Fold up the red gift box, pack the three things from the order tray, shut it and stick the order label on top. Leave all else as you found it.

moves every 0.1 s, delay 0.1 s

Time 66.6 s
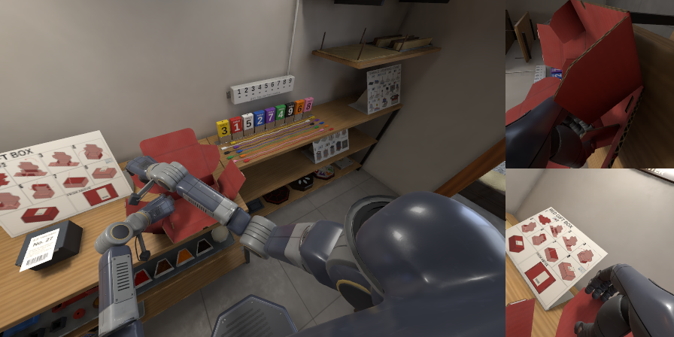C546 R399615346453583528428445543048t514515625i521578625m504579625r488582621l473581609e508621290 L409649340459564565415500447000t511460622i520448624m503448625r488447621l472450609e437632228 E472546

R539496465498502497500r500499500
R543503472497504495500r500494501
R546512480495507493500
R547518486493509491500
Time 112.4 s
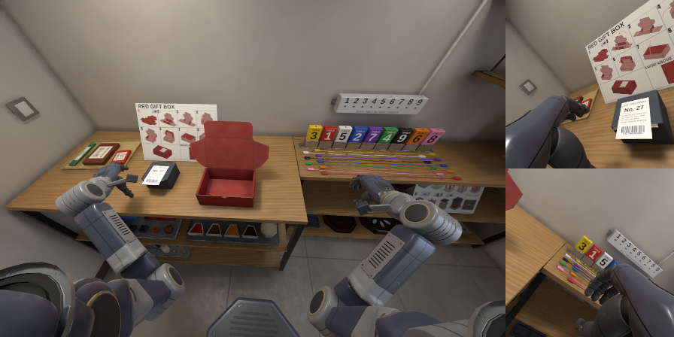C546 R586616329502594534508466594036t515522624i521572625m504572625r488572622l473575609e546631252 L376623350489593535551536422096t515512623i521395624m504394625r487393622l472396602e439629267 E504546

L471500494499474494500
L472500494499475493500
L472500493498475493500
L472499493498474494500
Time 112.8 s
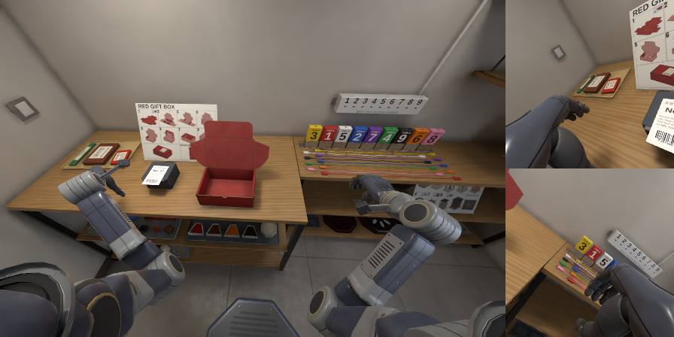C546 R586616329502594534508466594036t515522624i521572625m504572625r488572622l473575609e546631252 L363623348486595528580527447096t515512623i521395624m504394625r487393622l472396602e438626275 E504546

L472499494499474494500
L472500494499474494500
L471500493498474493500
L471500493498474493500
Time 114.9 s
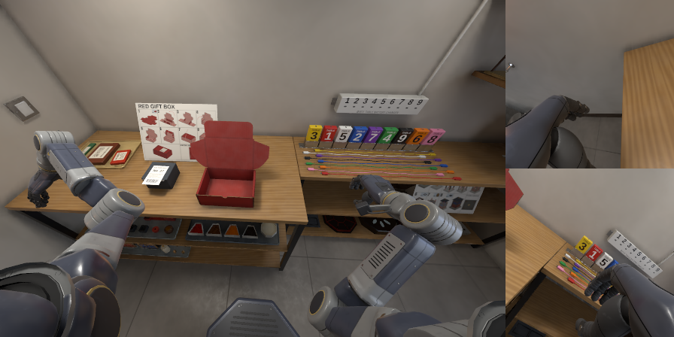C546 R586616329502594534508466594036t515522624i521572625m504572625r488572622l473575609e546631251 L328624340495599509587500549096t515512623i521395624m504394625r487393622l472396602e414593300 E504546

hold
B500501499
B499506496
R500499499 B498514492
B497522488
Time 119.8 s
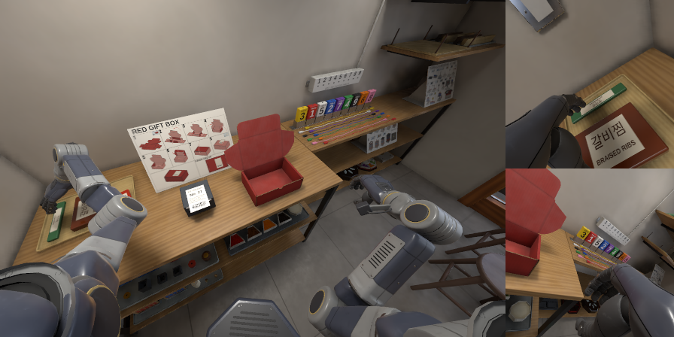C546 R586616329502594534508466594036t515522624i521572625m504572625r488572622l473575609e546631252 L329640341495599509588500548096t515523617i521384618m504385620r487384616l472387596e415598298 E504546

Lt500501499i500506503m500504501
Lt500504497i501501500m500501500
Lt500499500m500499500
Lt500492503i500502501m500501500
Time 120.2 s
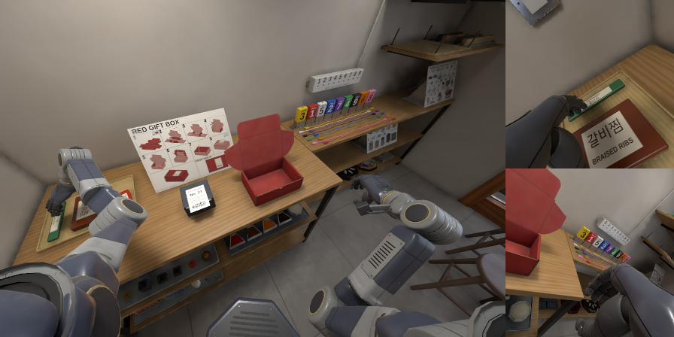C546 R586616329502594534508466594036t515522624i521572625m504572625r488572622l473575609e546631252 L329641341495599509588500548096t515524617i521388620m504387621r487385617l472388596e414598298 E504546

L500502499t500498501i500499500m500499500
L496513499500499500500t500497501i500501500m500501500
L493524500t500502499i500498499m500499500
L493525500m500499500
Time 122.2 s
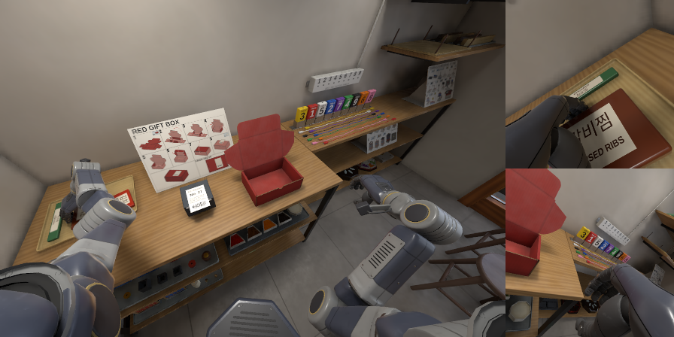C546 R586616329502594534508466594036t515522624i521572625m504572625r488572622l473575609e546631252 L326656342495599509587500549096t515521618i521393623m504397625r487397621l472398604e409596296 E504546

Lt500477506i499512504m500504501r500503501
Lt500478505i499511503m500507501r500505501l500502501
L500500499500499500500t499479504m500508501
Lt498481504i500513504
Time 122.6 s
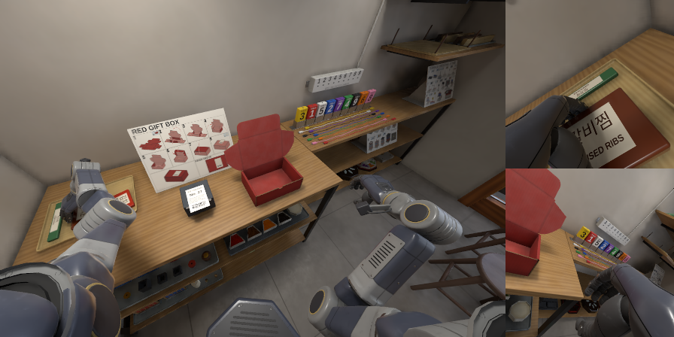C546 R586616329502594534508466594036t515522624i521572625m504572625r488572622l473575609e546631252 L325656342495599509587500549096t516516621i521394624m504396625r487396621l473399604e408595296 E504546

L500498498l499502501
L501490498t497481504r501506501
L501480499
L500466500t496481504l500499500
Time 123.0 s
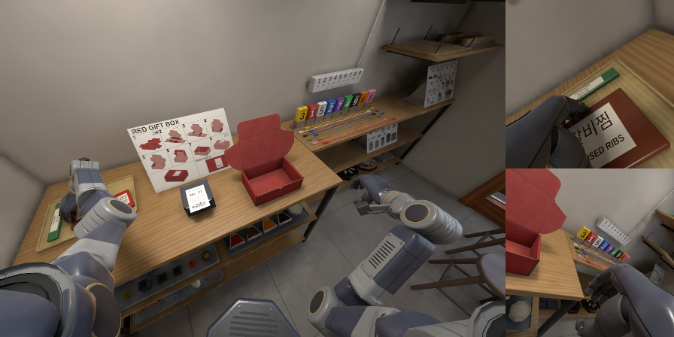C546 R586616329503594534508466594036t515522624i521572625m504572625r488572622l473575609e546631251 L326653342495600509587500549096t516517621i521393624m504396626r487397621l472400605e410596296 E504546

L501456498
L501453498
L501459499
L500475499m501508501l499497499
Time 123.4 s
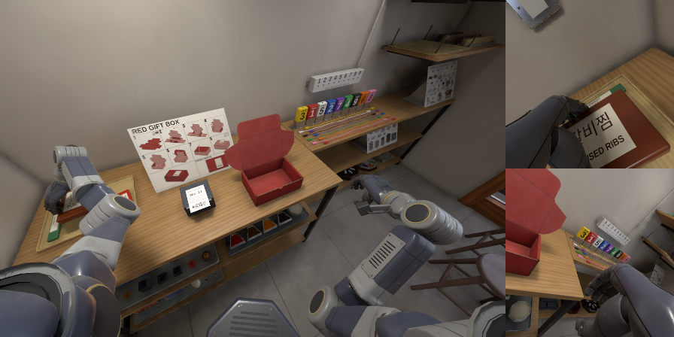C546 R586616329502594534508466594036t515522624i521572625m504572625r488572622l473575609e546631252 L326635342495599509587500550096t515517621i521393624m504396626r487396621l473399604e411594298 E504546

L501491499
Lt497482503l499500500
Lr501507502l500502501
hold
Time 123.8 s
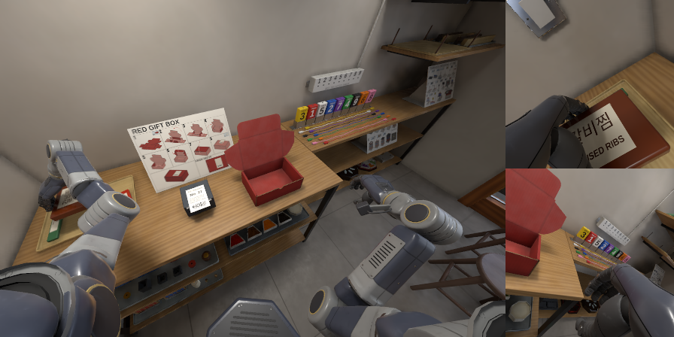C546 R586616329503594534508466594036t515522624i521572625m504572625r488572622l473575609e546631251 L326634342495600509587500550096t515516621i521393624m504396626r487396621l472398604e411593298 E504546

hold
L501496498
hold
hold
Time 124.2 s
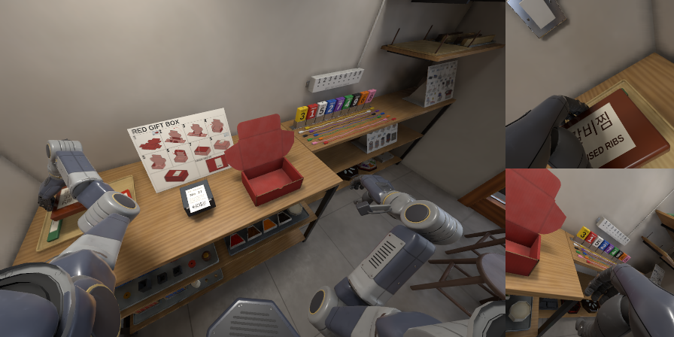C546 R586616329503594534508466594036t515522624i521572625m504572625r488572622l473575609e546631252 L326633342495599509587500550096t515516621i521392624m504396626r488396622l472400604e411593299 E504546

L505497498501501500500
L519497496501505500500e521518501
L535497494500510500500
L545496492500513501500
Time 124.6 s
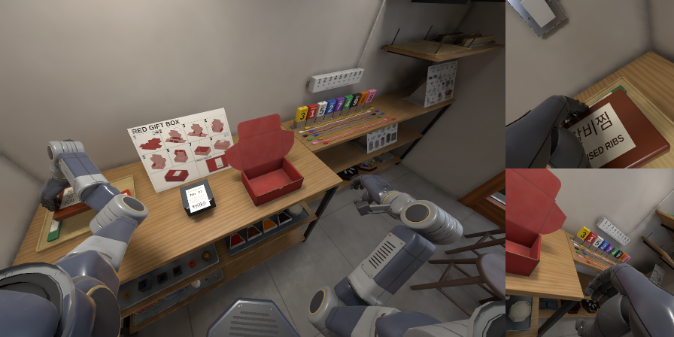C546 R586616329503594534508466594036t515522624i521572625m504572625r488572622l473575609e547631252 L333633340496599510590499543096t515516621i521393624m504396626r488396622l473400604e420601298 E504546

L552495490500515501500
L557496489500516500500
L558497489500517499500t497484503i500515504m500509501
L559497490500517499500
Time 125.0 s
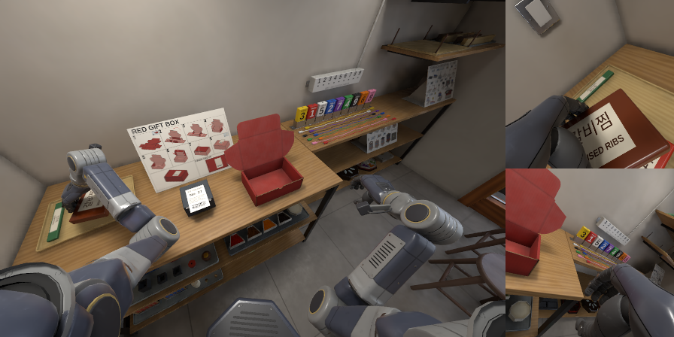C546 R586616329503594534508466594036t515522624i521572625m504572625r488572622l473575609e546631252 L356632336498599511598500520096t515516621i521393624m504396626r488396622l472400604e437617289 E504546

L559497490500517500500
L559497490500517500500
L559497492499518499500
L559497495499518499500
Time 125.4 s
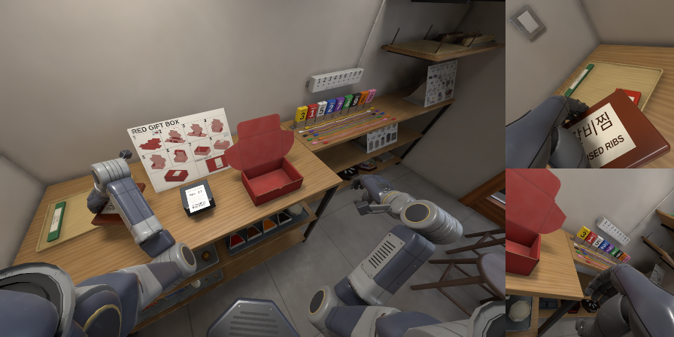C546 R586616329502594534508466594036t515522624i521572625m504572625r488572622l473575609e546631252 L382632332500599511600501494096t515516621i522393624m504396626r488396622l472400604e447627274 E504546

L560497499500519499500
L560497503500520499500
L559497508500520499500
L558498510500520499500
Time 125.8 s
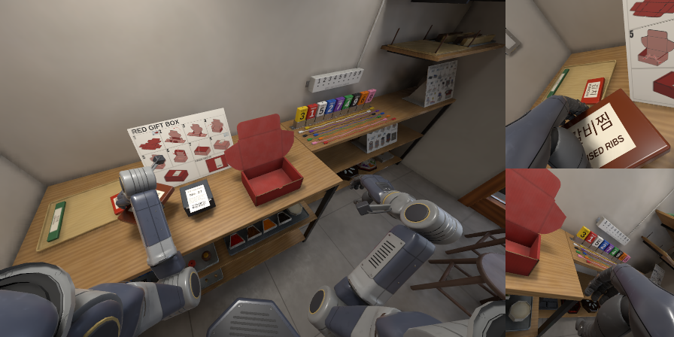C546 R586616329502594534508466594036t515522624i521572625m504572625r488572622l473575609e546631252 L408631334503599510594501465096t515516621i522393624m504396626r488396622l472400604e451631263 E504546

L559498510500520499500
L559497510500520499500t497485503l499499500
L558497510500520499500
L558497510500520500500
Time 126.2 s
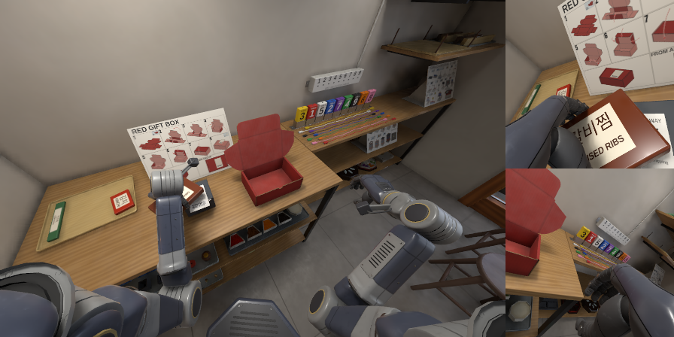C546 R586616329502594534508466594036t515522624i521572625m504572625r488572622l473575609e546631252 L433631338506599509579500439096t515516621i522394624m504396626r488396622l472399604e453632258 E504546

L558497510500520500500l499499499
L558496510500520499500i499514504l500496498
L558496510500520499500
L557497511500519499500
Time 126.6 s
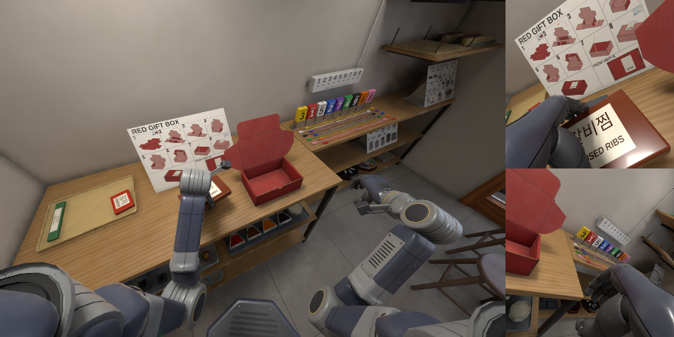C546 R586616329502594534508466594036t515522624i521572625m504572625r488572622l473575609e546631252 L459630342508599506557500418096t515516621i522393624m504396626r488396622l472395602e456631260 E504546

L555498514500516500500
L553498519500511500500
L549498524501506499500
L546499527501502499500t498486503r500507502l500501501
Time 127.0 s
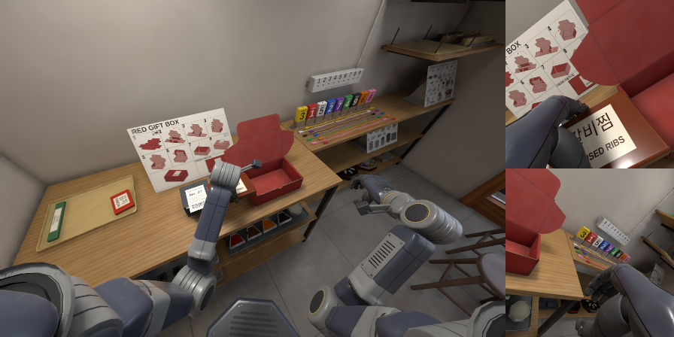C546 R586616329502594534508466594036t515522624i521572625m504572625r488572622l473575609e545631252 L482630350509599504542500409096t515516621i522393624m504396626r488396622l472395602e462627268 E504546

L544499528
L544499529
L544499529r500505501l500501501
L544499529
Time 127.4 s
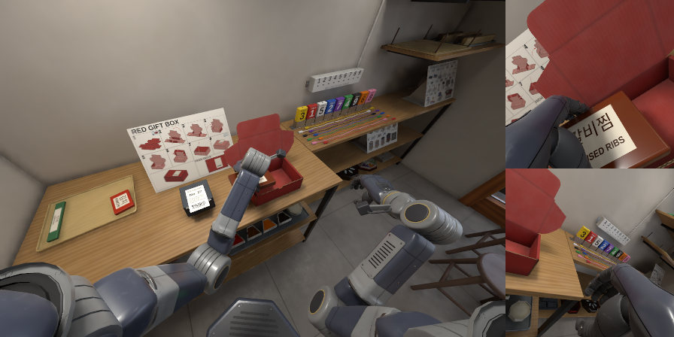C546 R586616329502594534508466594036t515522624i521572625m504572625r488572622l473575609e545631252 L502631363509600504542500409096t515517620i521394624m504396626r487396622l472397603e472619279 E504546

L542501528
L537507524
L525517516m501508500l500499499
L512527508
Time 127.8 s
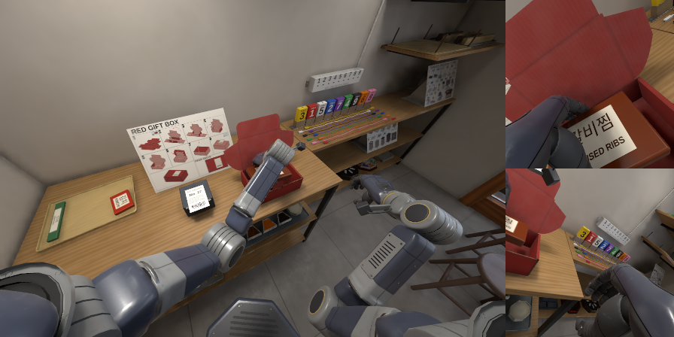C546 R586616329502594534508466594036t515522624i521572625m504572625r488572622l473575609e545631251 L519637373509600504541500409096t515517620i521394624m504396626r487396622l472397603e480609286 E504546

L503532503
L499533500r501506501l500497498
L498530499
L498525499
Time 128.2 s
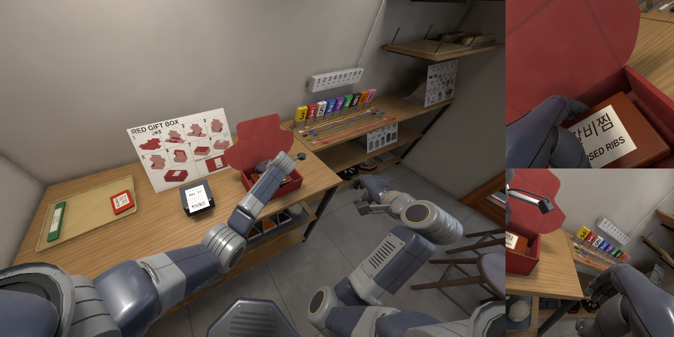C546 R586616329502594534508466594036t515522624i521572625m504572625r488572622l473575609e545631252 L520650374509599504542500409096t515517620i521394624m504396626r487396622l472394601e479611284 E504546

L498518500
L498513499t499491502i499509502m501505500r500504501
L498506498t500498501i500502501m500501500r500501500
Lt500501499i500499499m500499500r500499500l500499500
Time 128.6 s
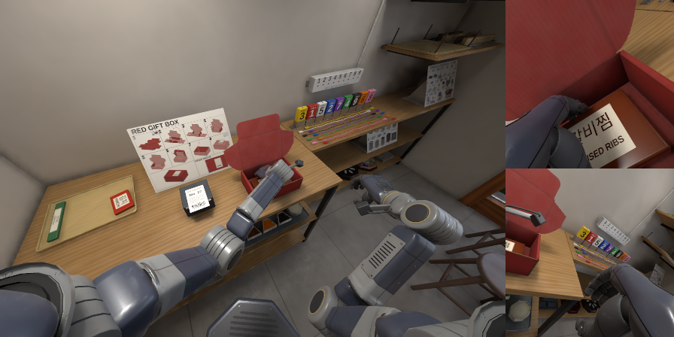C546 R586616329502594534508466594036t515522624i521572625m504572625r488572622l473575609e545631252 L520656375509599505542501409096t515517620i521393624m505395625r487396622l472394601e478612284 E504546

Lt500503498i500498499m500498500r500498500l500498498
Li500496498m500498499r500498500
hold
L499501498l500500499
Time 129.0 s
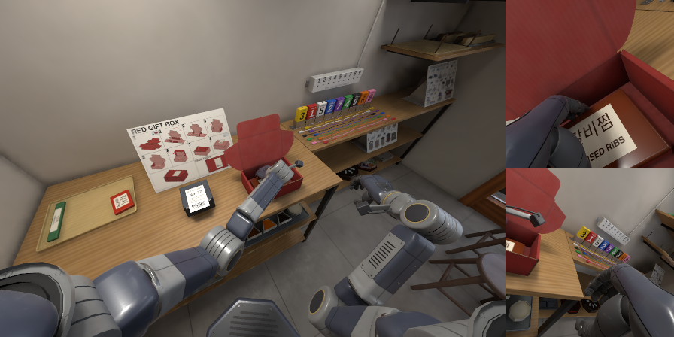C546 R586616329502594534508466594036t515522624i521572625m504572625r488572622l473575609e545631252 L520656374509599505542501409096t515520618i521391623m504394625r487394622l473394601e478612284 E504546

Li500496498l500500499
Lt500498501i500496497
Li500496497l500500499
Li500496497
Lt499499501i500496496
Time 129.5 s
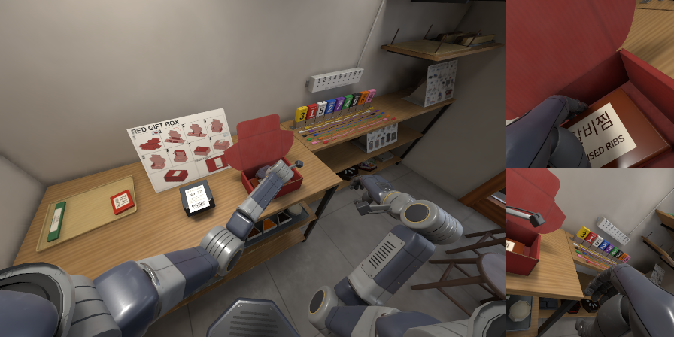C546 R586616329502594534508466594036t515522624i521572625m504572625r488572622l473575609e545631252 L520656374509599505542501409096t515519619i521389622m504393625r487393622l474398603e478612284 E504546

Lt499498501i500495496l498493496
Li500500499l498492495
Li500503502l498493495
L499496500l499498498
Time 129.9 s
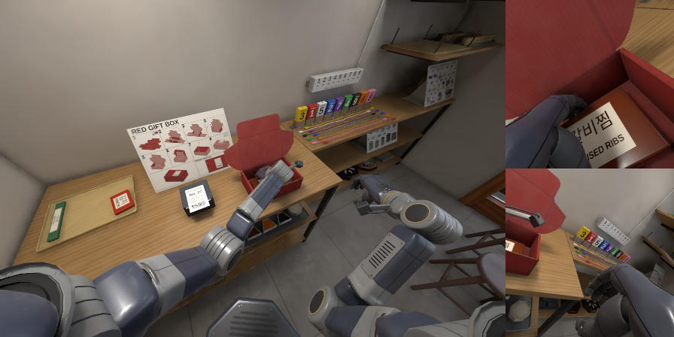C546 R586616329502594534508466594036t515522624i521572625m504572625r488572622l473575609e545631252 L520656374509599505542500409096t515518620i521387620m504393625r487393622l472392600e478612284 E504546

L499488500i500503502l500499499
L499477500l500499499
L500467499l500499499
L499460497t500504498i500494496m500492496r500492495l499491494
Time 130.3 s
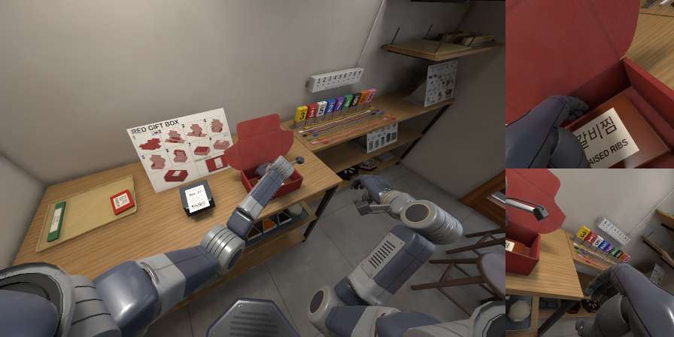C546 R586616329502594534508466594036t515522624i521572625m504572625r488572622l473575609e545631252 L520648374510599505542500409096t514517620i521390622m504393625r487393622l473395602e479611285 E504546

L496454495t500506496i500493495m500490494r500493495
L489456490t500505497r500492495
L472471480t501503498r500494497
L456486471t501496503i500507504m500506504r500505503l500511508
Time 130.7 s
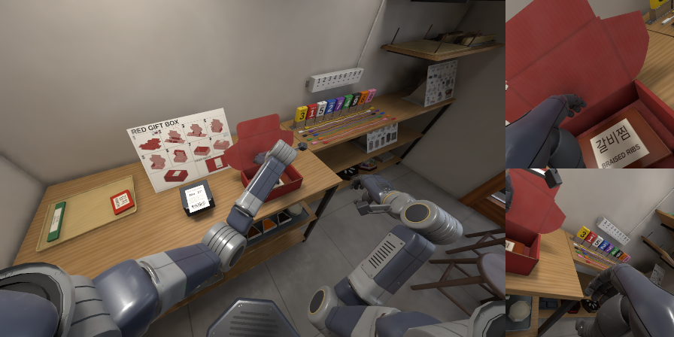C546 R586616329502594534508466594036t515522624i521572625m504572625r488572622l473575609e545631252 L514631370510599505542501409096t514523617i521383617m504383619r487384616l472387596e477612284 E504546

L450493466t501489506i500511507m500511506r500511505l500516510
L450495465499499500500t500489506i500511507m500511506r500512505
L449496468499497501500t500491504i500512504m500511503r500510502l500504502
L447498473499494501500t500489503i500512502m500511501r500508501l499500500
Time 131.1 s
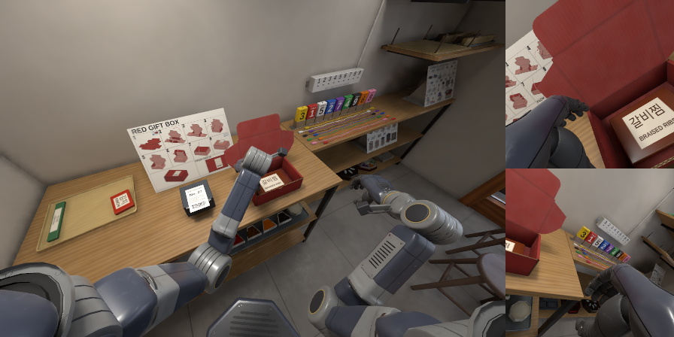C546 R586616329502594534508466594036t515522624i521572625m504572625r488572622l473575609e546631252 L493628356510599505543500410096t515513623i521396625m505396625r487396621l473404607e467623274 E504546

L444500481499488500500t500489502m499505500r500506500
L441501489498482500500i500504500m499505500r500505500
L440502495498479501500i500502500m500501500
L440502498498477501500t500502499i500501500l500498499
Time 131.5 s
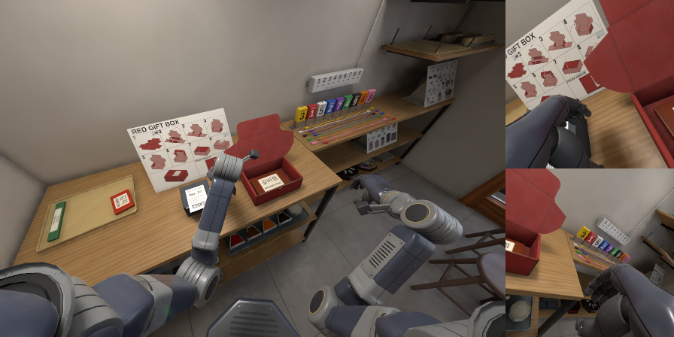C546 R586616329502594534508466594036t515522624i521572625m504572625r488572622l473575609e546631252 L468628351508599506564499423083t515502625i521405625m504403625r487404621l472405607e461627270 E504546

L440502499498476501500t500498500i500502500m500501500
L441502499498477501500t500501500i500499500
L441502499498477501500t500499500i500499500
L441502499498477501500m500501500
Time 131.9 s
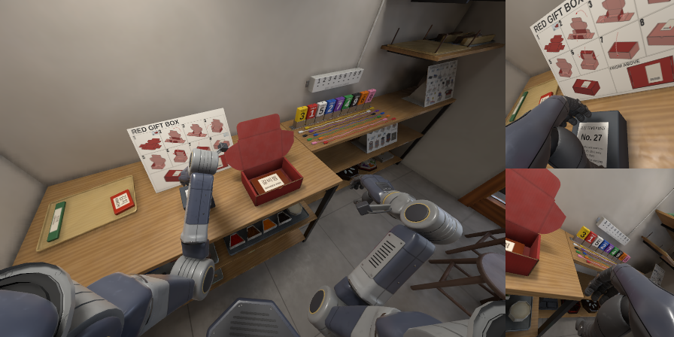C546 R586616329502594534508466594036t515522624i521572625m504572625r488572622l473575609e546631252 L442629351506600505586497450083t515502625i521405625m504404625r487404621l473405607e458626274 E504546

L441501499499477501500
L441502499499477501500
L441502499499477501500
L441501499499477501500
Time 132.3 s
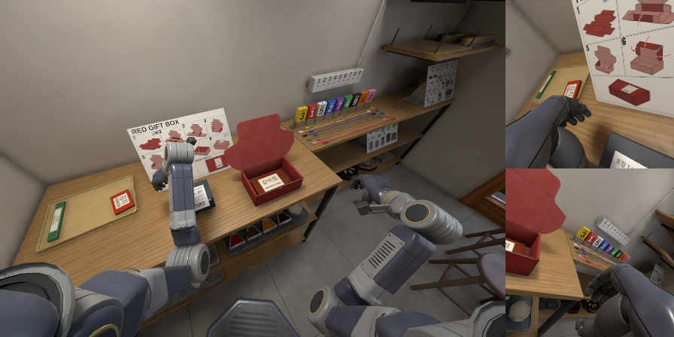C546 R586616329502594534508466594036t515522624i521572625m504572625r488572622l473575609e546631252 L416630352504600504598497483082t515502624i521405625m504405625r487404621l473405607e454622281 E504546

L441501499499477501500
L442502499499477501500
L442502499499476501500
L441501498498476501500
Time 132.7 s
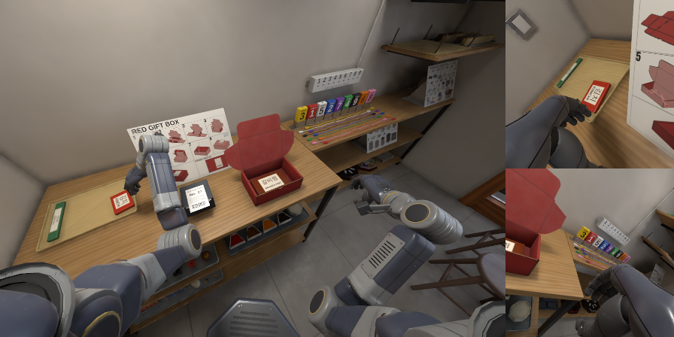C546 R586616329502594534508466594036t515522624i521572625m504572625r488572622l473575609e546631252 L390631352502600503598498518082t515502624i521405625m504405625r487404621l473405607e447615292 E504546

L441501499498477501500
L443502499499478501500
L448503499500480501500
L452504499500481501500
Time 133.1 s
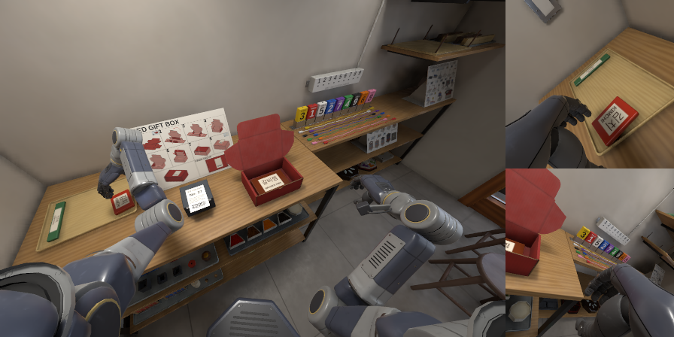C546 R586616329502594534508466594036t515522624i521572625m504572625r488572622l473575609e546631252 L365632352501600501587499550082t515502624i521405625m504405625r487404621l473405607e432602302 E504546

L465513499499486501500
L479525498500492500500
L492523499500496500500
L499510499
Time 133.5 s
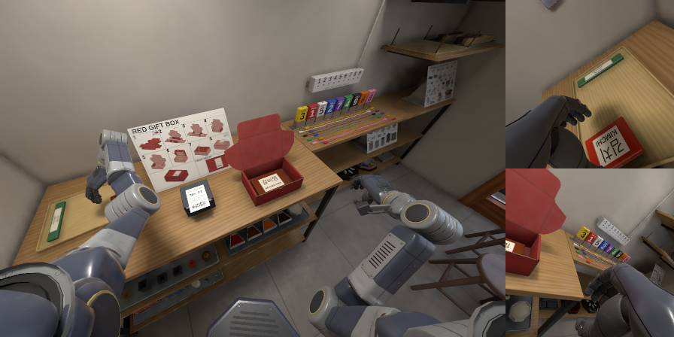C546 R586616329502594534508466594036t515522624i521572625m504572625r488572622l473575609e546631252 L354641352501600500578500563082t515502624i521405625m504405625r487404621l473405607e422592304 E504546

hold
hold
L500515499
L500531498
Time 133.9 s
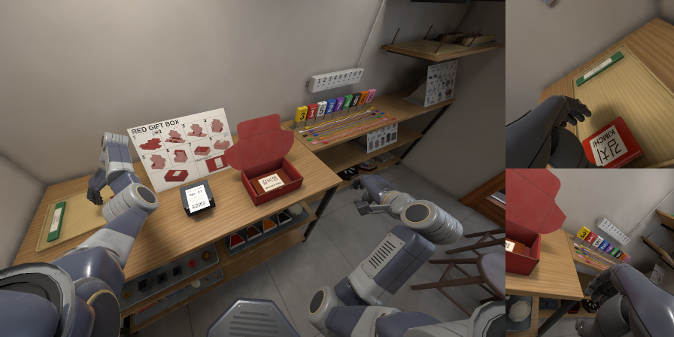C546 R586616329502594534508466594036t515522624i521572625m504572625r488572622l473575609e546631252 L354646352500600500578500562082t515502624i521405625m504405625r487404621l473405607e421592304 E504546

L500531498
L500521498
L498510497
L497504495
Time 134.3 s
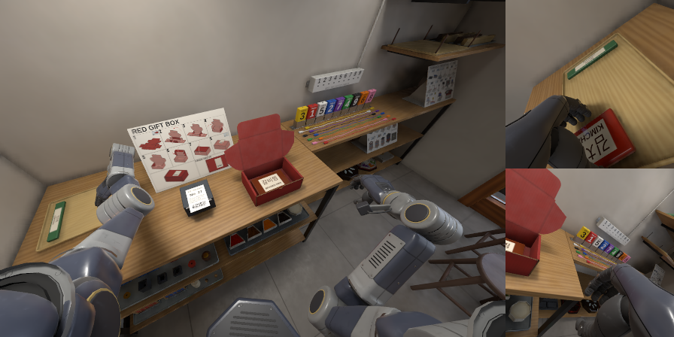C546 R586616329502594534508466594036t515522624i521572625m504572625r488572622l473575609e546631252 L353654351500600500578500562082t515502624i521405625m504405625r487404621l473405607e419592303 E504546

L497503495
L499505496
hold
L501505498
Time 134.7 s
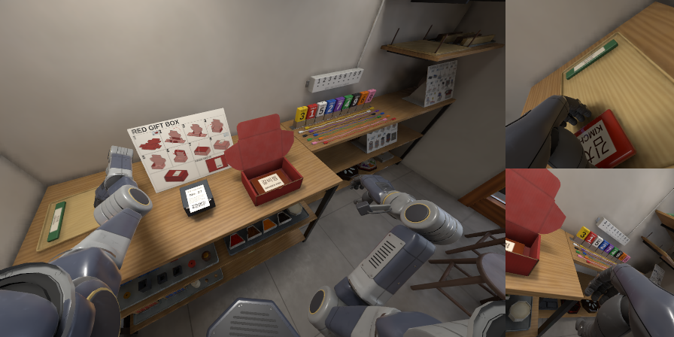C546 R586616329502594534508466594036t515522624i521572625m504572625r488572622l473575609e546631252 L352655351500600501578499562085t515505624i521405625m504405625r487404621l473405607e417593303 E504546

Lt500498501i500505500m500505500r500506500l500505502
hold
Li500505500m500505500r500506500l500505502
Lt501499500i500505500m500505500r500506500l500505501
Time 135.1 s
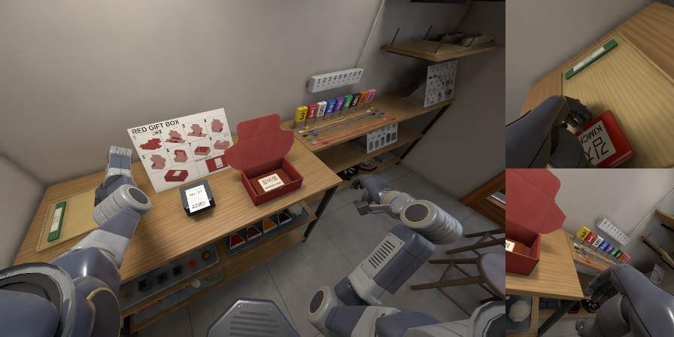C546 R586616329502594534508466594036t515522624i521572625m504572625r488572622l473575609e546631252 L352655351501600501578499562081t514505624i521409625m504409625r488410621l473410609e417592303 E504546

Li500505500m500505500r500506500
Li500505500m500505500r500506500l500503500
Li500505500m500505500r500505500l500503500
Li500505500m500505500r500505500l500503500
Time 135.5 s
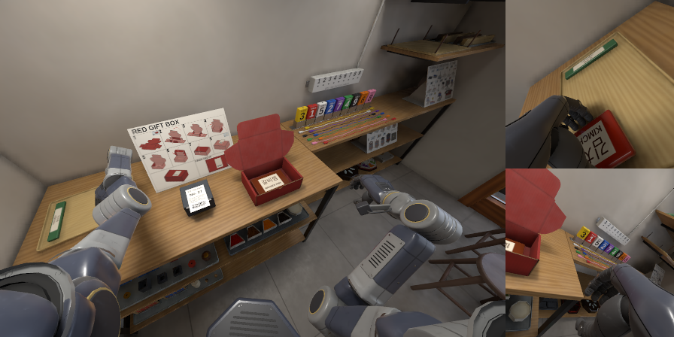C546 R586616329502594534508466594036t515522624i521572625m504572625r488572622l473575609e546631252 L352655351501600501578499562075t514506624i521416625m504415625r488417621l473415610e417592303 E504546

Li500505500m500505500r500505500l499503500
Li500505500m500505500r500500501l499503500
Lt501496501i500501500m500501500r500500501l500504500
Lt501490502i500502500r500501500
Lt501484502i500505499m500502499
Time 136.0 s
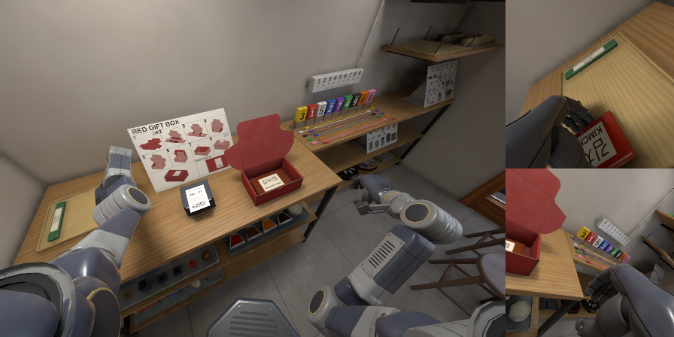C546 R586616329502594534508466594036t515522624i521572625m504572625r488572622l473575609e546631252 L352655351501600501578499562072t514506624i521419625m504418626r487419622l473421610e417592303 E504546

Lt502481502i500507499m500504499r500502499
hold
hold
L503499497
L503491497
